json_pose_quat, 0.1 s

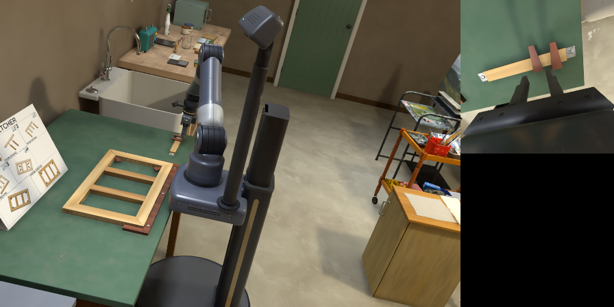R 222 -449 52, 7 0 -100, 0 -100 0, 37. Base. Camera -11 1493 1002, -1 -89 -46, -98 -9 20
{"arm": {"position": [0.222, -0.449, 0.052], "rotation": [0.001, 0.999, 0.000, 0.037], "gripper": 0.037}, "base": [0.000, 0.000, 0.000]}

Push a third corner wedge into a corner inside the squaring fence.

{"arm": {"position": [0.222, -0.451, 0.043], "gripper": 0.031}}
